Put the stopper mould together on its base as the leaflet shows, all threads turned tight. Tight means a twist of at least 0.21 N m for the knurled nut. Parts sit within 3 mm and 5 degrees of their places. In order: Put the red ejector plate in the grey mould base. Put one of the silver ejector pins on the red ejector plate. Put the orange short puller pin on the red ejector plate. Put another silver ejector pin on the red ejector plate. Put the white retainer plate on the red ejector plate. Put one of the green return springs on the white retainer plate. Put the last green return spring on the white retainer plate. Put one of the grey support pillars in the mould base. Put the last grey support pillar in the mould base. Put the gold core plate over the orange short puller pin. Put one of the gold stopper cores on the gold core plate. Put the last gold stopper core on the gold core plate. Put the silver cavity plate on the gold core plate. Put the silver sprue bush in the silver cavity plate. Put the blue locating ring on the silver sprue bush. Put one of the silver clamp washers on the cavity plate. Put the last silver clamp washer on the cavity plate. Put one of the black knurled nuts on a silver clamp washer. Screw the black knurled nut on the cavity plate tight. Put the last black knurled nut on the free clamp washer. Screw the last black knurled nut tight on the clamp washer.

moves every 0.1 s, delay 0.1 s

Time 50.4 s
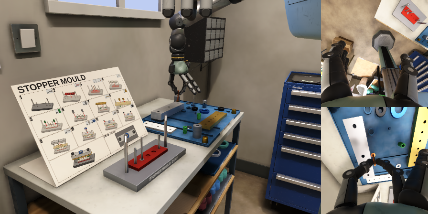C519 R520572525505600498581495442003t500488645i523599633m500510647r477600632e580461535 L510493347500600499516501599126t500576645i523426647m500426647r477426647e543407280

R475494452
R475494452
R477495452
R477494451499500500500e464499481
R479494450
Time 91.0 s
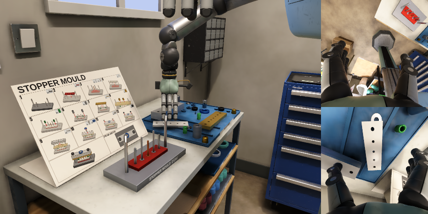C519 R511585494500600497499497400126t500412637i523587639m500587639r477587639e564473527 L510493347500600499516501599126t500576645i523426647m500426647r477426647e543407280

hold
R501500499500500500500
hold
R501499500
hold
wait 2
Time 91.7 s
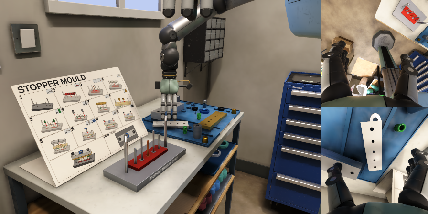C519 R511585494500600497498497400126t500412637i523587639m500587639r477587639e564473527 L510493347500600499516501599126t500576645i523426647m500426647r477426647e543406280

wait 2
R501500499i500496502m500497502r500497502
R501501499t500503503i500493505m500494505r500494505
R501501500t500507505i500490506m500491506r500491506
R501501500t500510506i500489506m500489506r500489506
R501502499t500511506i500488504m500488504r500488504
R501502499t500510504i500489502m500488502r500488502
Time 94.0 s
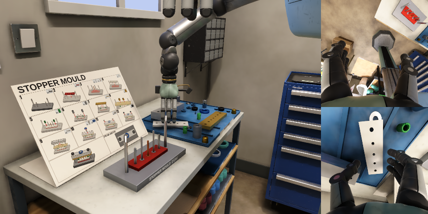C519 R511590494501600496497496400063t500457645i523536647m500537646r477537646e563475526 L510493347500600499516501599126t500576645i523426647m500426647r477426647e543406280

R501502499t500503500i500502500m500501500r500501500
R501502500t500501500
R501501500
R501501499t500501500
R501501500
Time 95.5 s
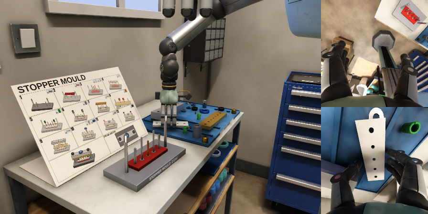C519 R511597494501600496497496400060t500460645i523538647m500538646r477538646e562479525 L510493347500600499516501599126t500576645i523426647m500426647r477426647e543406280

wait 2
Rt500502500i500498500m500498500r500498500
Rt500505500i500495500m500495500r500495500
hold
Rt500505500i500495500m500495500r500495500
Rt500505500i500495500m500495500r500495500
Rt500505500i500495500m500495500r500495500
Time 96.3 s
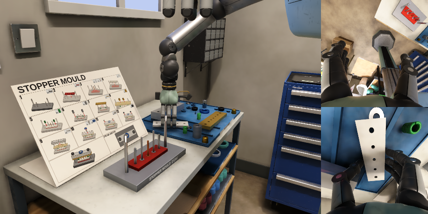C519 R511597494501600496497496400049t500465645i523532647m500532646r477532646e562479525 L510493347500600499516501599126t500576645i523426647m500426647r477426647e543406280

Rt500502500i500495500m500495500r500495500
Rt500505499i500498500m500499500r500499500
Rt500513497i500495499m500495499r500495499
Rt500522494i500491498m500491498r500491498
Rt500523493i500489497m500489497r500489497
Rt500523493i500488497m500488497r500488497
hold
Ri500488497
hold
R501497499
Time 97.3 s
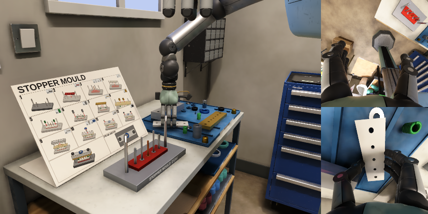C519 R511597494501600496497496400044t500468645i523530647m500530646r477530646e562479525 L510493347500600499516501599126t500576645i523426647m500426647r477426647e543406280

R501491499
R500483499
R499471498
R498459495500498500500
R493453489500495500500e495477502
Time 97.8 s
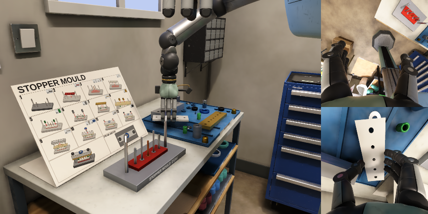C519 R510585493500600496498496400044t500468645i523530647m500530646r477530646e564473527 L510493347500600499516501599126t500576645i523426647m500426647r477426647e543406280

R488454481500492500500e485480495
R480461471501489500500
R474473462501486500500
R471483458502483500500
R472490455502482500500
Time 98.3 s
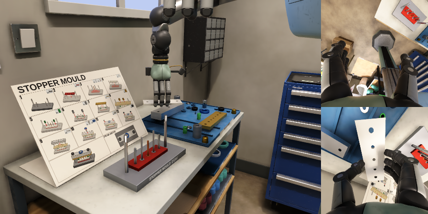C519 R498567477500600498522498402044t500468645i523530647m500530646r477530646e550466519 L510493347500600499516501599126t500576645i523426647m500426647r477426647e543407280

R475492453501482500500
R479492453500481500500e465495463
R484492452500481501500
R490492451500482501500
R497492449500482500500
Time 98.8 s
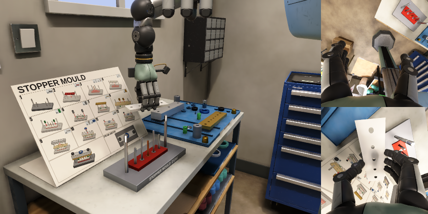C519 R486564450501600499554499416044t500468645i523530647m500530646r477530646e533465500 L510493346500600499516501599126t500576645i523426647m500426647r477426647e543407279

R502493448500482500500e477488461
R507493448499482500500e479487462
R510495450499483499500e484494464
R511505458499486499500e487505468
R509515469499490500500e492510475
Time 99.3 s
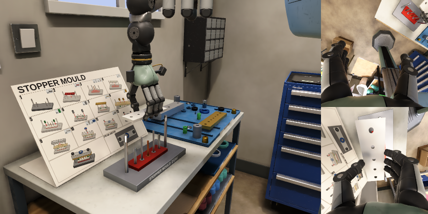C519 R489563423502600499578498437044t500468645i523530647m500530646r477530646e523462481 L510493346500600499516501599126t500576645i523426647m500426647r477426647e543407280

R506520483499494500500
R502517494
R502513500
R502507501
hold
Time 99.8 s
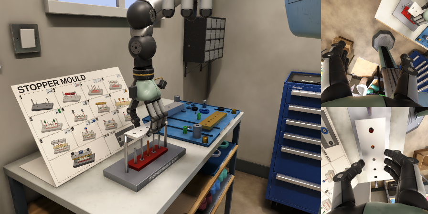C519 R490571418503600498581497442044t500468645i523530647m500530646r477530646e521467476 L510493346500600499516501599126t500576645i523426647m500426647r477426647e543406280

hold
hold
hold
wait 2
R501499502
R501499503
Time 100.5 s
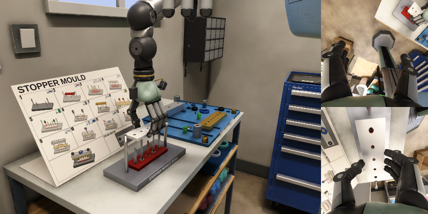C519 R490571418503600498581497442044t500468645i523530647m500530646r477530646e521467476 L510493346500600499516501599126t500576645i523426647m500426647r477426647e543407279

hold
hold
hold
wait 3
R502503500500499499500
R502508500
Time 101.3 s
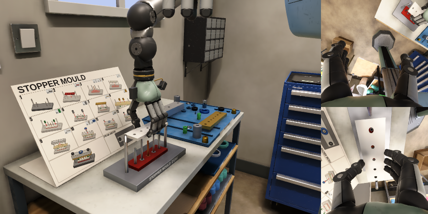C519 R490572419503600498582496442044t500468645i523530647m500530646r477530646e522467476 L510493346500600499516501599126t500576645i523426647m500426647r477426647e543407279

R501509500500500499500
R501509501
R502514501
R501521501
R501526501
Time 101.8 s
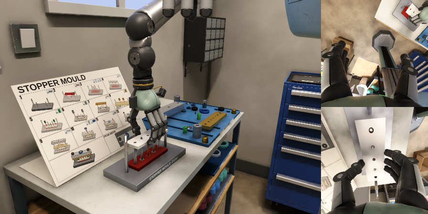C519 R490580418504600498582496442044t500468645i523530647m500530646r477530646e522472474 L510493346500600499516501599126t500576645i523426647m500426647r477426647e543407279

R501527501
R501523500
R502518501
R502511501
R501505501
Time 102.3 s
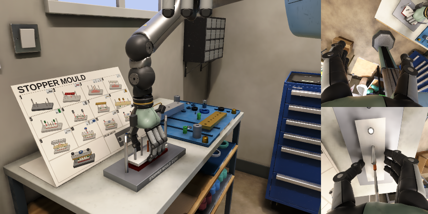C519 R490592419504600498582496442044t500468645i523530647m500530646r477530646e522480471 L510493346500600499516501599126t500576645i523426647m500426647r477426647e543407279

R501501501
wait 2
R501500501t500511498i500494499m500494499r500494499
Rt500499500i500499500m500499500r500499500
Ri500501500m500501500r500501500
hold
Rt500500499i500501500m500501500r500501500
Rt500499500i500501500m500501500r500501500
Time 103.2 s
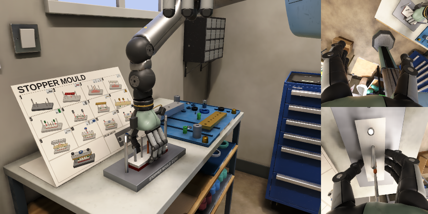C519 R490593419504600498582496442049t500466644i523532647m500532647r477532647e523480470 L510493346500600499516501599126t500576645i523426647m500426647r477426647e543407280

Rt500495500i500505500m500505500r500505500
Rt500493500i500507500m500507500r500507500
Rt500495500i500505500m500505500r500505500
Rt500498500
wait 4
R501496500
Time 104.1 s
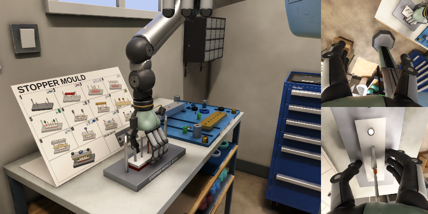C519 R490593419504600498582496442060t500461645i523538647m500538647r477538647e523480470 L510493346500600499516501599126t500576645i523426647m500426647r477426647e543407279

R501492500
R501491501
R502491502
R502492501
R501494501
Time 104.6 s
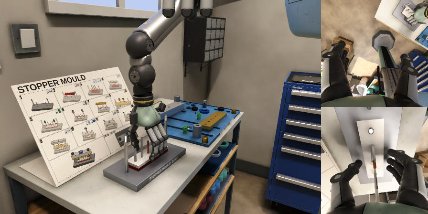C519 R490589419504600498582496442060t500461645i523538647m500538647r477538647e522478472 L510493346500600499516501599126t500576645i523426647m500426647r477426647e543407279

hold
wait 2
Rt500498501i500504501m500502501r500504501
Rt500489503i500515501m500511502r500515501
Rt500479503i500543495m500523502r500541496
Rt500470501i500550488m500530500r500552488
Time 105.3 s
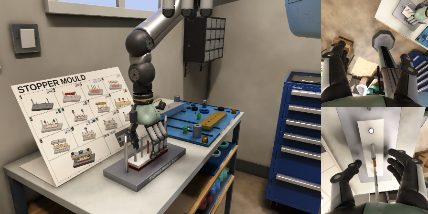C519 R490588419504600498582496442072t500455646i523548648m500545648r477548648e522478472 L510493346500600499516501599126t500576645i523426647m500426647r477426647e543407279

Rt500474498i500540487m500525498r500541486
Rt500482497i500522488r500521489
Rt500491497i500511492r500512491
Rt500496498i500505495r500508493
Ri500508493r500506495
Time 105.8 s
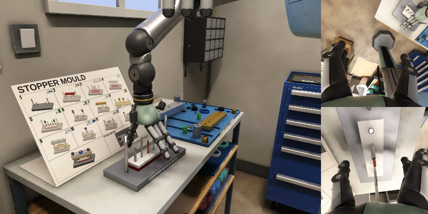C519 R490588419504600498582496442126t500425645i523596635m500574647r477598633e522478472 L510493346500600499516501599126t500576645i523426647m500426647r477426647e543407279

R502495501t500502500i500507494m500497500
R502487501t500506500m500493500
R502475502t500509500m500491499e498483506
R504463505500502500500t500511499m500490499e498476511
R508456512500504500500t500509499m500490499e502474521
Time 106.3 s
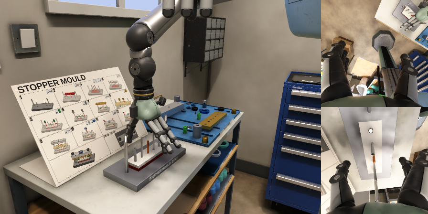C519 R490581419504600498581496442115t500432645i523601631m500565647r477603629e522471476 L510493346500600499516501599126t500576645i523426647m500426647r477426647e543407279

R514455522500507500500t500508500m500490500e507475531
R520464532500510500500t500507500m500490500e513479539
R526478541499513499500t500506500m500489500
R529490546499516499500t500507500m500489500
R530497547499516499500t500507500m500489500
